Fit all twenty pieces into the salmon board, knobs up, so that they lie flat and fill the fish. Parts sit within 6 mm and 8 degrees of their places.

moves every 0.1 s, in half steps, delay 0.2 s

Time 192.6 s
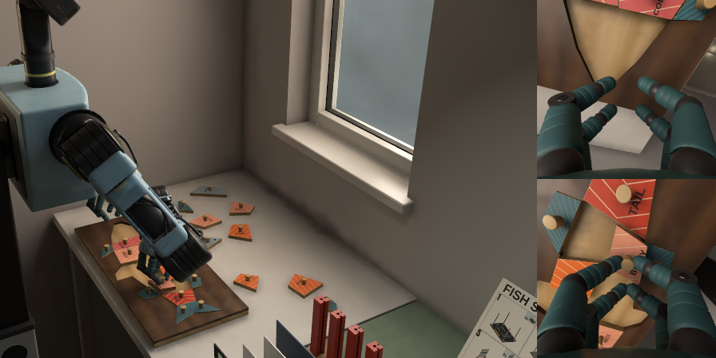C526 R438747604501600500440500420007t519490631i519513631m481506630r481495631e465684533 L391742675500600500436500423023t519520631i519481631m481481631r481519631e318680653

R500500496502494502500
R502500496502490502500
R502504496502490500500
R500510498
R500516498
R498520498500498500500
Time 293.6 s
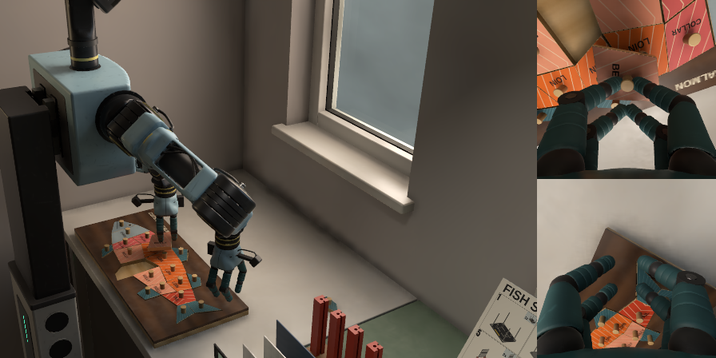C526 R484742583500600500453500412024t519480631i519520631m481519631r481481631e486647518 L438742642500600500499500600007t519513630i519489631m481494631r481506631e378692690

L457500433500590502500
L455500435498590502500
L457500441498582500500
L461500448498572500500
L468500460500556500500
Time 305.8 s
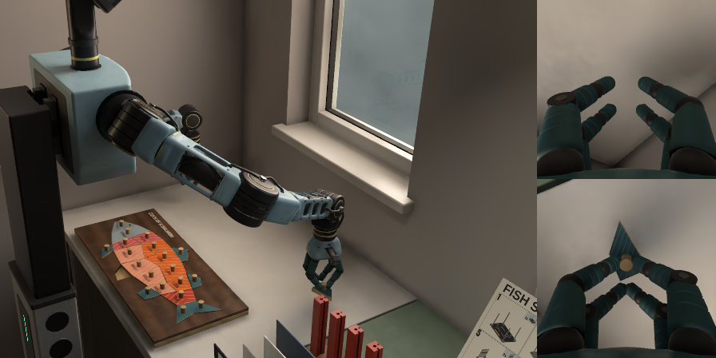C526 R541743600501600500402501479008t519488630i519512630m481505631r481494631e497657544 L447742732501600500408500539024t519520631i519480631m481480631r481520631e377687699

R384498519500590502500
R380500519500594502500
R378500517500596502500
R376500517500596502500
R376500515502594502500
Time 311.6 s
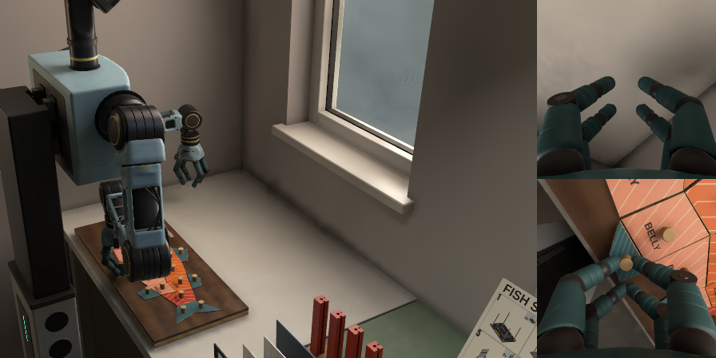C526 R412747613500600500599500512008t519488630i519512630m481505631r481494631e444694543 L446742732501600500408501539024t519520631i519480631m481480631r481520631e377687699

hold
R496500498510498504500
R496502498518498510500e524486472
R496504494522498512500
R500506494522500512500
R500510494
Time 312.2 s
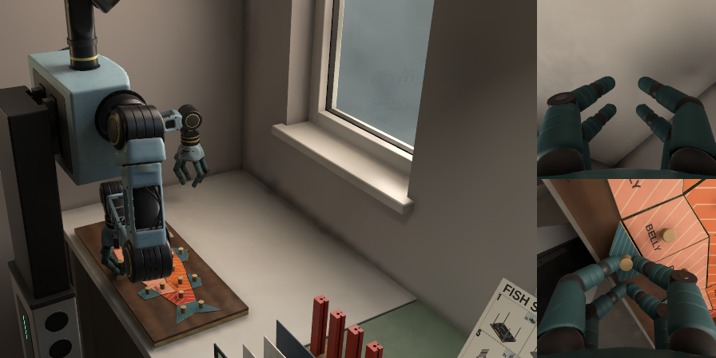C526 R412747613496600506599503513008t519488630i519512630m481505631r481494631e446693540 L446742733501600500408501539024t519520631i519480631m481480631r481520631e377687699

R500512496508500506500
R500512498
R500508498
R504504496
R504500494
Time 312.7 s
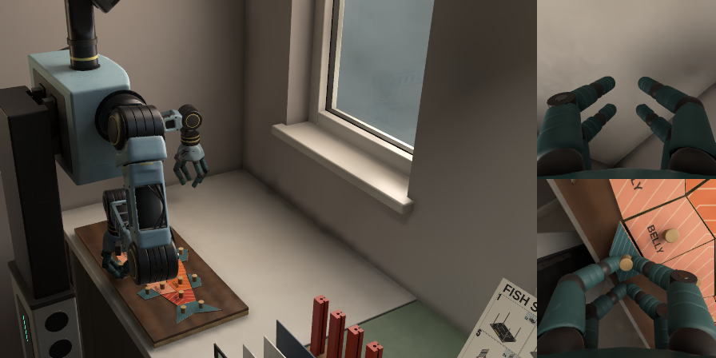C526 R412749612492599513599506513008t519488630i519512630m481505631r481494631e448691536 L446742732501600500408501539024t519520631i519480631m481480631r481520631e377687699

R504500494i500489495
R502500496498500498500
R500504500492500494500
R496508502486500490500
R496510504480500488500
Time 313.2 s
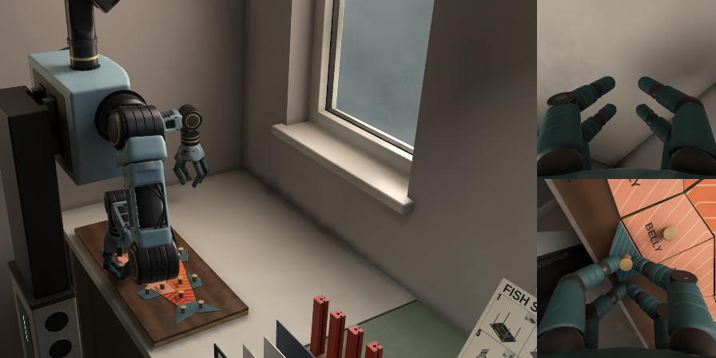C526 R413749612493599512599506513007t519488630i519511630m481505631r481494631e448691536 L446742732501600500408501539024t519520631i519480631m481480631r481520631e377687699

R496510504480500488500
R498510500484500490500
R498508498
R498504498
hold
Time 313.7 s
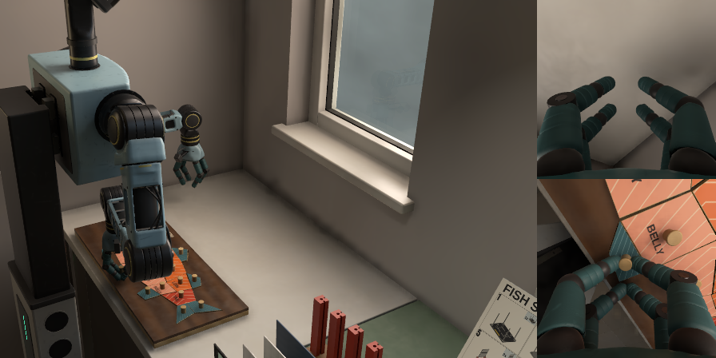C526 R412751613500600500599500513007t519488630i519511629m481505631r481494631e444694543 L446742733501600500408501539024t519520631i519480631m481480631r481520631e377687699

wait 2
Rt500503499i500494498m500493497r500507497
Rt500499500i500499500m500501500r500501500
Rt500498500i500502500m500502500r500498500
Rt500496500i500504500m500504500r500496500
Rt500492501i500508500m500512500r500488500
Rt500490501i500510501
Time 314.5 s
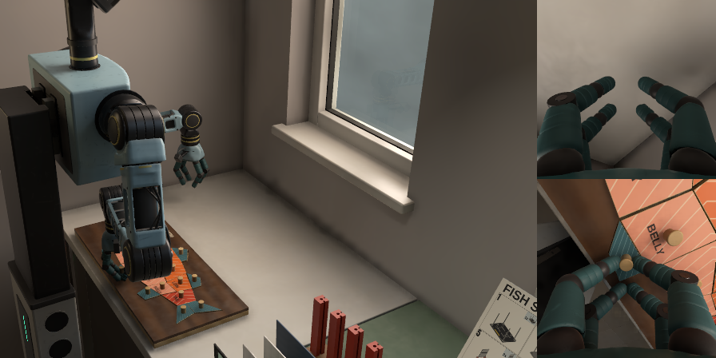C526 R412751613500600500599500513011t519486630i519514630m481508631r481492631e444694543 L446742732501600500408501539024t519520631i519480631m481480631r481520631e377687699

Rt500489501i500511501r500491500
Rt500491501
R500494498t500501501
R500480498t500505500i500505501m500501500
R500462498i500502501
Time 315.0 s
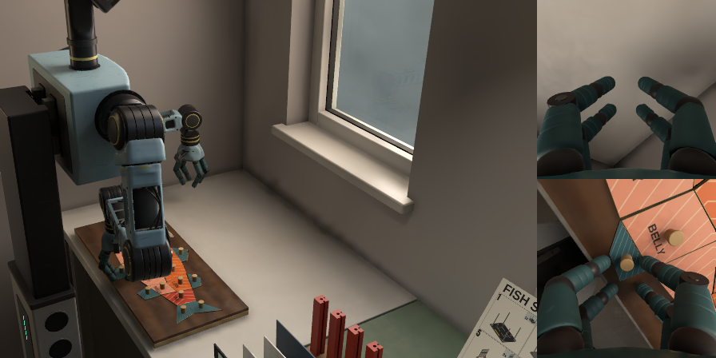C526 R412751613500600500599500513033t519475631i519523630m481519631r481481631e444694543 L446742732501600500408501539024t519520631i519480631m481480631r481520631e377687699

R500444498i500496501e502502504
R498446498i500494500e504502506
Re504502506
R498482498
R500494498
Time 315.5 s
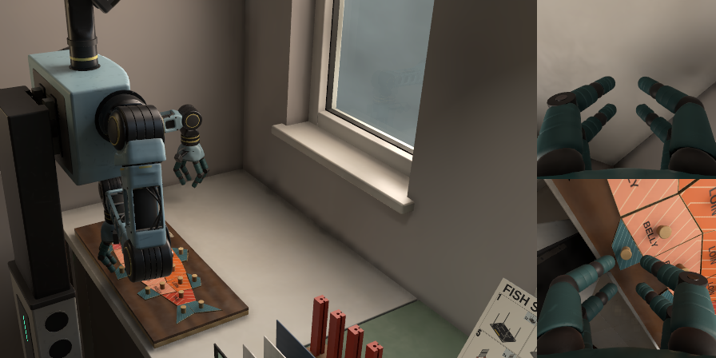C526 R412743613500600500599500513025t519480631i519521631m481519631r481481631e444694543 L446742732501600500408501539024t519520631i519480631m481480631r481520631e377687699

hold
hold
hold
B494500500
B485500500
B473500500
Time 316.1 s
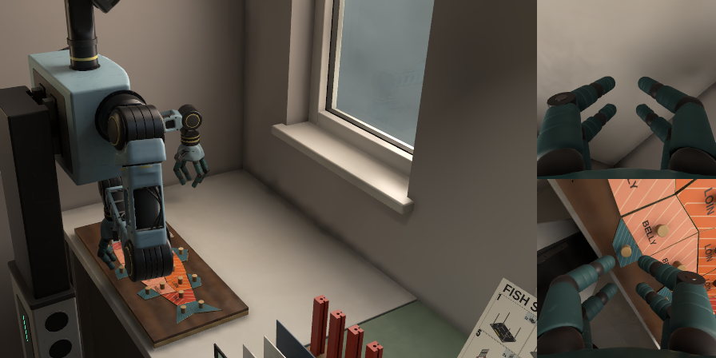C526 R412742612500600500599500513024t519480631i519520631m481519631r481481631e444694543 L446742732500600500408500539024t519520631i519480631m481480631r481520631e377687699

B463500500
B453500500
B445500501
B438500501
B433500501
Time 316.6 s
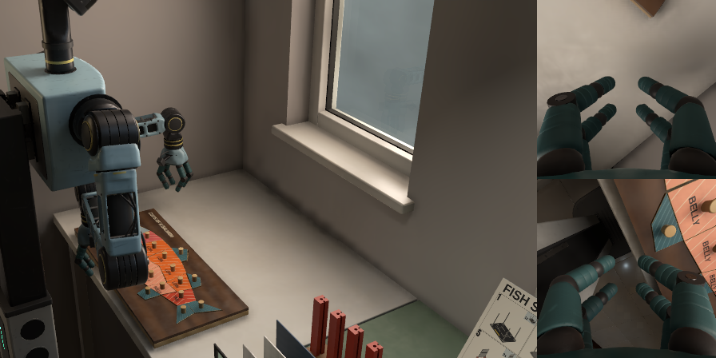C526 R395742601500600500599500513024t519480631i519520631m481519631r481481631e427694532 L429742721501600500408501539024t519520631i519480631m481480631r481520631e359687688

B430500500
B429500500
B430500500
B433500501
B438500501
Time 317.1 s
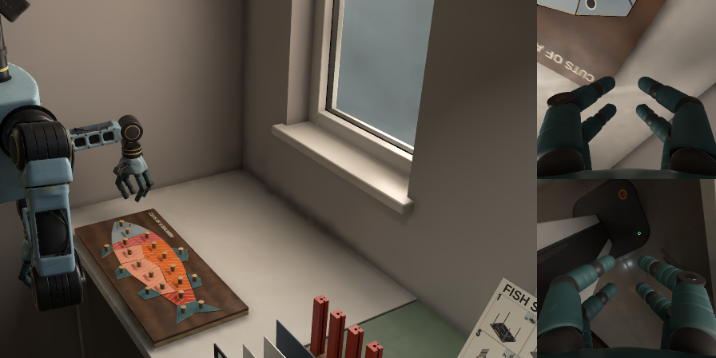C526 R365742582500600500599500513024t519480631i519520631m481519631r481481631e398694513 L399742702501600500408501539024t519520631i519480631m481480631r481520631e330687668

B445500500
B453501500
B462501500
B472500500
B484500500
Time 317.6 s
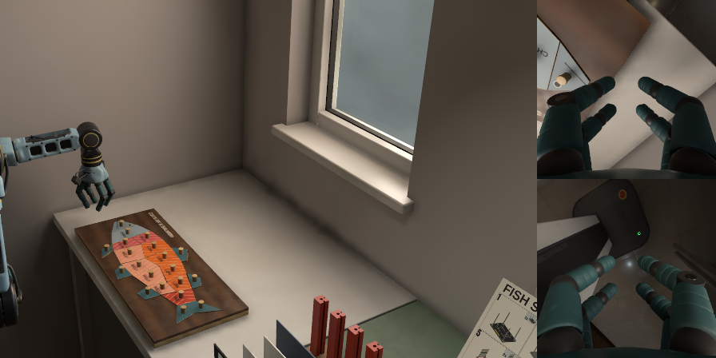C526 R342742567500600500599499513024t519480631i519520631m481519631r481481631e375694498 L376741687501600500408501539024t519520631i519480631m481480631r481520631e307687654

hold
hold
hold
hold
hold
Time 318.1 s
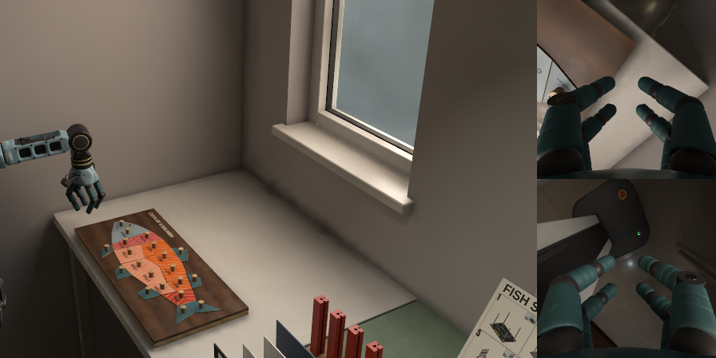C526 R340742565500600500599500513024t519480631i519520631m481519631r481481631e372694496 L373742685501600500408501539024t519520631i519480631m481480631r481520631e304687651

hold
hold
hold
hold
hold
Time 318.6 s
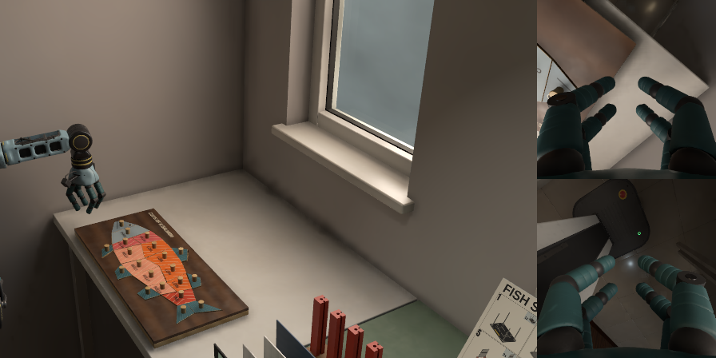C526 R339742565500600500599500513024t519480631i519520631m481519631r481481631e372694496 L373742685501600500408501539024t519520631i519480631m481480631r481520631e304687651

hold
hold
hold
hold
hold
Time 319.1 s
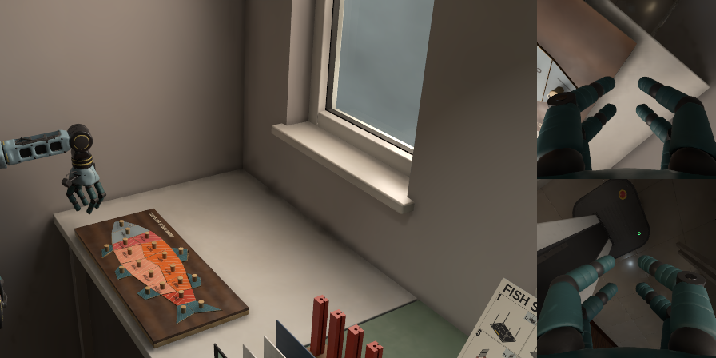C526 R339742565500600500599500513024t519480631i519520631m481519631r481481631e372694496 L373742685501600500408501539024t519520631i519480631m481480631r481520631e304687651

hold
hold
hold
hold
hold
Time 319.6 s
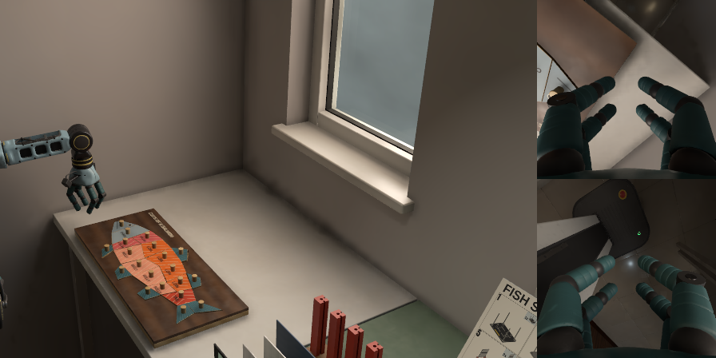C526 R339742565500600500599500513024t519480631i519520631m481519631r481481631e372694496 L373742685501600500408501539024t519520631i519480631m481480631r481520631e304687651

hold
hold
hold
hold
hold
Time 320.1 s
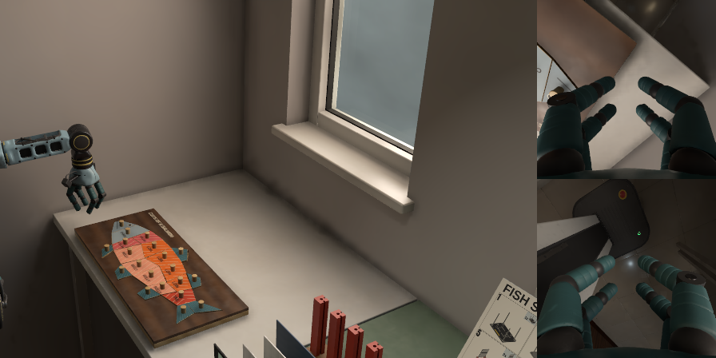C526 R339742565500600500599500513024t519480631i519520631m481519631r481481631e372694496 L373742685501600500408501539024t519520631i519480631m481480631r481520631e304687651

done
